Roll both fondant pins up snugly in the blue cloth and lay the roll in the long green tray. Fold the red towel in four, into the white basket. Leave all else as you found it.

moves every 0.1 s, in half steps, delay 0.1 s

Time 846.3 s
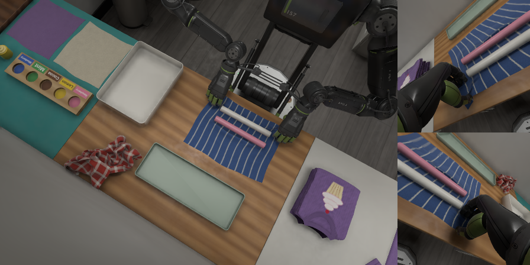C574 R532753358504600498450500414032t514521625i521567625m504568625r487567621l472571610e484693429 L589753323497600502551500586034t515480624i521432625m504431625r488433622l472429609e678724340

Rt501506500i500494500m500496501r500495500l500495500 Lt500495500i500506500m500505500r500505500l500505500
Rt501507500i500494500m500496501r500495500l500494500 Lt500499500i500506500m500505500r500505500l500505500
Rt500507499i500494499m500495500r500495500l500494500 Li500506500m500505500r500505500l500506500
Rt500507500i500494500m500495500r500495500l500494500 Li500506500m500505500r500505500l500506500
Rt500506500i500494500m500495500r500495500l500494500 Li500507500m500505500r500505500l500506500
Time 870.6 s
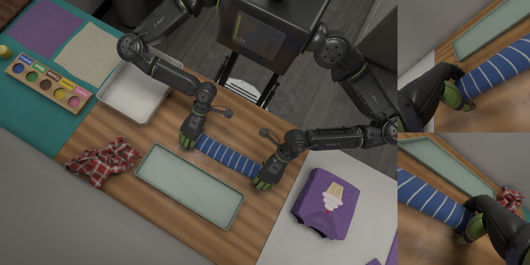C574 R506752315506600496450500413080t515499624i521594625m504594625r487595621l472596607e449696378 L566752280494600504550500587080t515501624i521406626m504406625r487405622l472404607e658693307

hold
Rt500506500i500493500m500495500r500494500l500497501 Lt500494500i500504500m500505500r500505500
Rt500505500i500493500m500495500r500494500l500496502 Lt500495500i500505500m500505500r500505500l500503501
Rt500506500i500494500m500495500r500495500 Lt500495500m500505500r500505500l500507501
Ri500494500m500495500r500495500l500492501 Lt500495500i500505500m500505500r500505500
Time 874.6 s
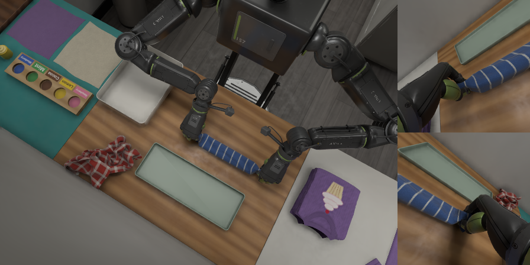C574 R506744315506600496450500414000t517538624i521552626m503547625r487547622l473549609e448692377 L566744280494600504550500587000t516464625i522450626m506450626r488453622l473451609e658690306

R501462503 L499462502
R499474502 L499474502
R499488502 L501486503
hold
hold
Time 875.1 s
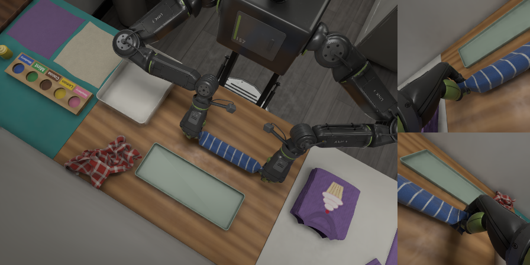C574 R506739315506600496450500413000t517538624i521552626m503547625r487547622l473549609e448690376 L566739280494600504550500587000t516464625i522450626m506450626r488453622l473451609e659688306

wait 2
L499496502
R495496501 L494496499
R486494496 L486494496
R472494488 L474494489
R458492480 L459492478
R442490473 L445490472e445524467
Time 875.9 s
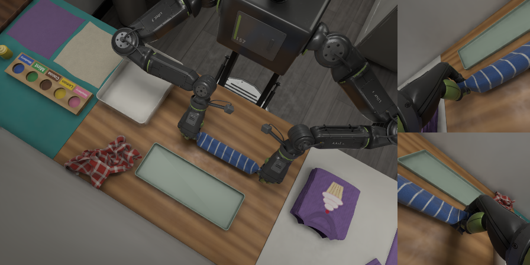C574 R503738313506600496450500413000t517538624i521552626m503547625r488547622l473549609e447689377 L564738279494600504550500587000t516464625i522450626m506450626r488453622l473451609e656690304

R432490466 L434488466
R426488463 L427488462
R427488462 L427488462
R431490459 L433490460
R437494458 L440492455
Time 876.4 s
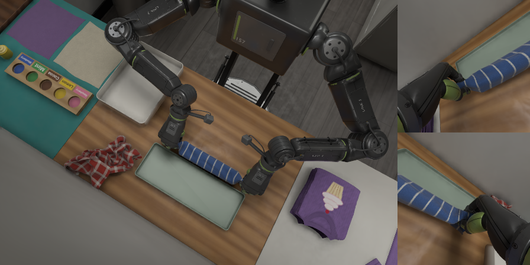C574 R486736303506600497450500413000t517538624i521552626m503547625r488547622l473549609e442684383 L546736269494600504550500586000t516464625i522450626m506450626r488453622l473451609e638697295

R445498451 L446498450
R454502445 L454502445
R461506444 L464508444
R468512451 L471512450
R478518466 L481518465
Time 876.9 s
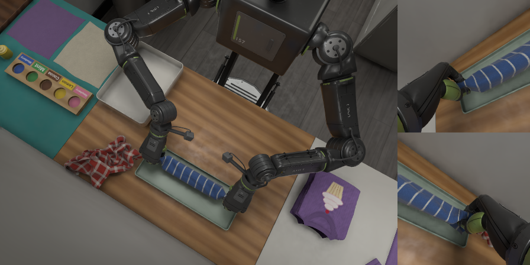C574 R472737289506600497450500413000t517538624i521552626m503547625r488547622l473549609e444683380 L532737254494600504550500586000t516464625i522450626m506450626r488453622l473451609e622699291

R490524482 L491524481
R498528499 L499530497
R507532511 L508532510e507508504
R509532517 L510530515
R509528517 L511526513
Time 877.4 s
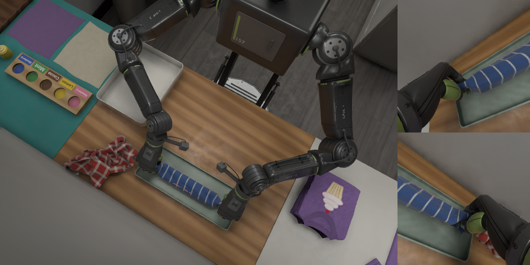C574 R469744285506600496450500413000t517538624i521552626m503547625r487547622l473549609e446686378 L529744250494600503550500586000t516464625i522450626m506450626r488453622l473451609e618702291

R505520512 L507522511
R503514506 L503512506
L502506504
R501500503
hold
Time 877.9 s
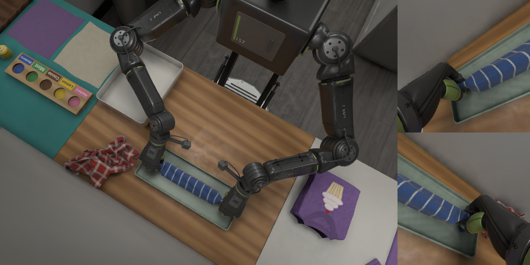C574 R470750287506600496450500414000t517538624i521552626m503547625r488547622l473549609e446689379 L531750252494600503550500586000t516464625i522450626m506450626r488453622l473451609e620704292

hold
Rt504538478i497476488m502491494r500502500l499502500 Lt505458477i496523488m499511494r500498500l499498500
Rt501518491i499492495m501504498r500509501l498508501 Lt502478490i499503498m499498498r499489501l498491501
Rt499494499i500512500m500518500r499518501l498519501 Lt499504498i499487501m499487500r500484501l498481501
Rt498484501i499517500m501521501r499518500l500521500 Lt499514499i499481500m501483500r500482500l500480500
Rt498480502i499518499m501520501r501511499l501514499 Lt499519500i499479499m500483499r501489499
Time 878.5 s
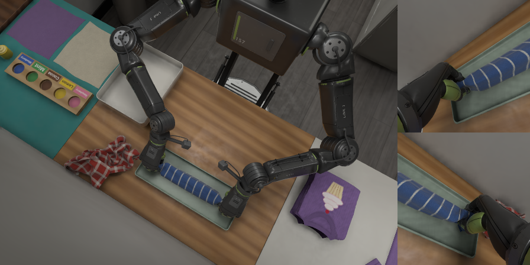C574 R470750287506600496450500413000t517540623i522555626m503553624r487555622l471556610e446689379 L531750252494600503550500586000t516461624i522445626m504446625r487444623l471443610e620704292

Rt499486501i499511499m501510500r501509499l502507499 Lt499514501i500488499m500489500r500491499l501493499
Rt500496500i500503499l501503500 Lt500504500i500496499m500495500l501496499
Lt500500501i500502500
hold
Lt500499500
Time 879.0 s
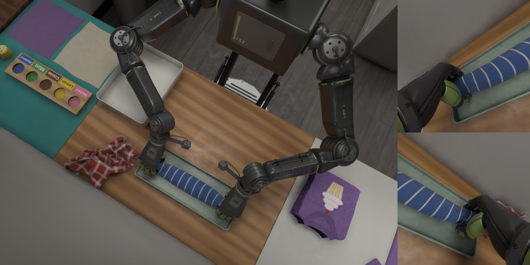C574 R470750287506600496450500414033t515523624i521571625m504571625r488571621l472572610e446689379 L531750252494600503550500586034t515478624i521429625m504429625r487430622l472427609e620704293

Lt500499500
hold
L501496503
R501494503 L501492503
R501482503 L499480502
R501466503 L499464502
R497452501500502500500 L503448506
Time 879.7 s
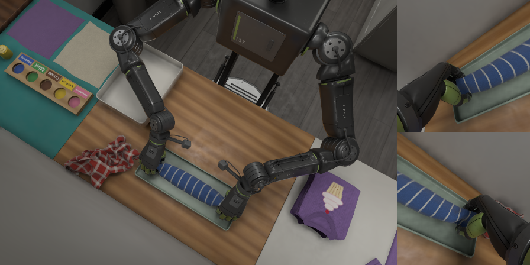C574 R470747287506600496450500413033t515523624i521570625m504571625r488571621l472572610e446688379 L531747252494600503550500586032t515477624i521430625m504429625r487429622l472427609e620703292

R493440500500504500500 L508436514
R483436501500512500500 L515428525
R470440499500520500500 L522424541
R458446496500528500500 L529428552
R450448494500534500500 L533432559e530470497
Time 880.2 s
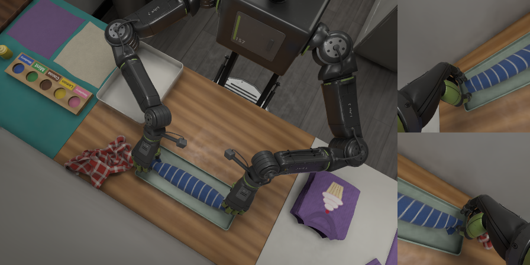C574 R465733286506600496440500420033t515523624i521570625m504571625r488571621l472572610e444682379 L534730258494600503550501586032t515477624i521430625m504429625r487429622l472427609e624698290

R446450493500536500500 L531444553
R447454494499536502500 L523460539
R451466497499534506500 L512476523
R458480496495530513500
R463494496493526519500 L500498504
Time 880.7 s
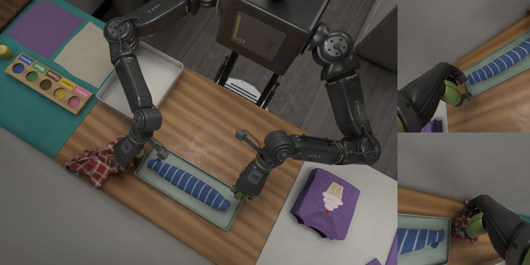C574 R451722284501600493418497443033t515523624i521570625m504571625r488571621l472572610e445675375 L540719268494600503550501587032t515477624i521430625m504429625r487429622l472427609e630692290

R466506498493524524500
R469510498492524525500 L501498503
R470512499491524527500
R470514499491522527500
R469514498493522528500e522508474
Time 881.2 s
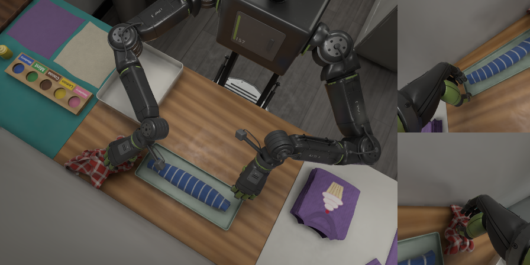C574 R442724282477597488410474464033t515523624i521570625m504571625r488571621l472572610e449676371 L540719268494600503550500586032t515477624i521430625m504429625r487429622l472427609e630692290

R472514497491522527500e526496469
R472512497492522525500e528494468
R476510497494518522500e529496466
R484504500495514516500e522498478
R492500502497508510500e513500489
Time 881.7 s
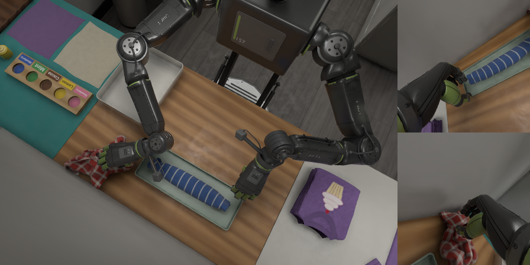C574 R433727281454588488414452483033t515523624i521570625m504571625r488571621l472572610e455676363 L540719268494600503550500586032t515477624i521430625m504429625r487429622l472427609e630692290

R496500502
hold
hold
hold
R495506497
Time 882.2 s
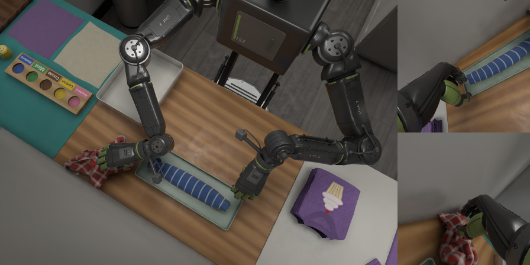C574 R432728281451586488415450485033t515523624i521570625m504571625r488571621l472572610e457676362 L540719268494600503550500586032t515477624i521430625m504429625r487429622l472427609e630692290

R489516491e514502485
R481530484e524502475
R477538480e530506476
R471542485e527516481
R470546496
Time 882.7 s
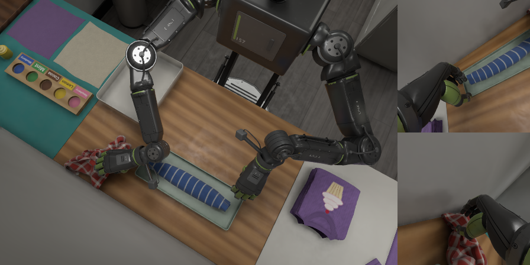C574 R428735277451586488415450485033t515523624i521570625m504571625r488571621l472572610e461677358 L540719268494600503550500586032t515477624i521430625m504429625r487429622l472427609e630692290

R474544505
R481538509
R489528510
R497518505
R501506503
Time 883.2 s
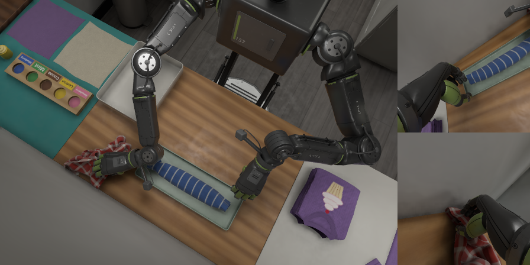C574 R423746277451586488415450485033t515523624i521570625m504571625r488571621l472572610e464684357 L540719268494600503550500586032t515477624i521430625m504429625r487429622l472427609e630692290

hold
hold
R498498503
hold
Rt500505500i500497500m500496500r500495500l500495500
hold
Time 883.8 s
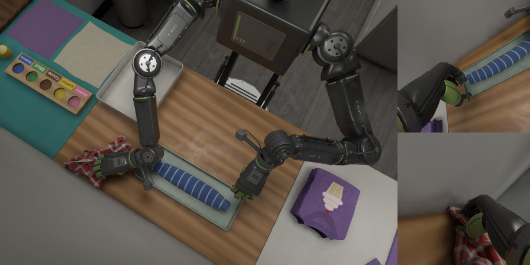C574 R423747277451586488415450485033t515523624i521570625m504571625r488571621l472572610e465685357 L540719268494600503550500586032t515477624i521430625m504429625r487429622l472427609e630692290

Ri500497500m500496500l500495500
Rt499504500i500497500m500496500r500495500l500494500
Rt499504500i500497500m500496500l500494500
Ri500497500m500496500r500495500l500494500
Rt500504500i500497500m500496500r500495500l501494500
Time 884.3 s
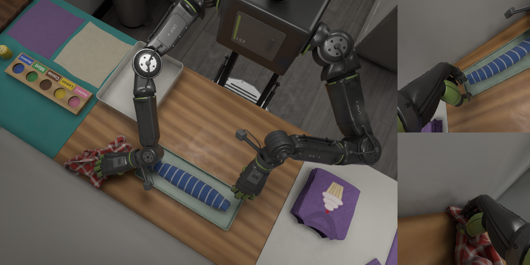C574 R423747277451586488415450485021t515530624i521566625m504565625r488564621l472564610e465685357 L540719268494600503550500586032t515477624i521430625m504429625r487429622l472427609e630692290

Rt500504500i500497500m500496500r500495500l501494500
Rt500504500i500497500m500496500r500495500l500494500
Rt500504500i500496500m500496500r500495500l500494499
Rt500504500m500496500r500495500l500494499
Rt500504500i500496500m500496500r500495500l500494500
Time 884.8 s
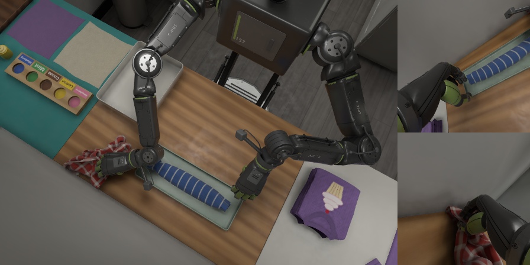C574 R423747277451586488415450485010t515535624i521561625m504559625r488557622l472555610e465685357 L540719268494600503550500586032t515477624i521430625m504429625r487429622l472427609e630692290

Rt500504500i500496500m500496500r500495500
Rt500505500i500496500m500495500r500495500
Rt500505500i500496500m500495500r500495500
Rt500505500i500496500m500495500
Rt500506500i500495500m500494500
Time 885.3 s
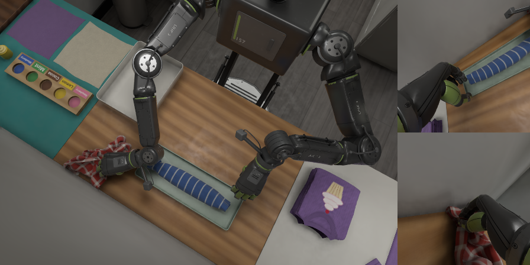C574 R423747277451586488415450485000t515540625i521556625m504553626r488549622l472549610e465685357 L540719268494600503550500586032t515477624i521430625m504429625r487429622l472427609e630692290

Rt500507499i500494500m500494499
Rt500503499i500493499
Ri500492498m500496498
Rt502525492i499488495m501492496
Rt504542481i498482491m501488493
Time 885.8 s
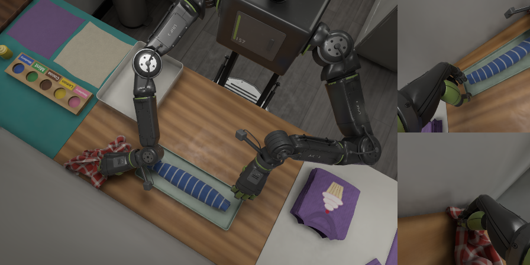C574 R423747277451586488415450485000t515538626i522552626m504550627r488547622l472549610e465685357 L540719268494600503550500586032t515477624i521430625m504429625r487429622l472427609e630692290

R501496503t507553471i497476487m502484491
R501488503t506549471m502485491
R501476503
R500458504t506543473
R501446503
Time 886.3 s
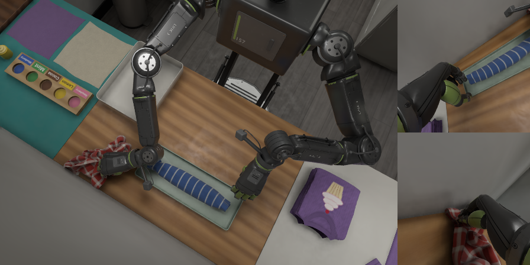C574 R423744277451586488415450485000t515548624i522554627m504549626r488547622l472549610e464683357 L540719268494600503550500586032t515477624i521430625m504429625r487429622l472427609e630692290

R501442503
R501444503
R499454502
R499468502
R501484503
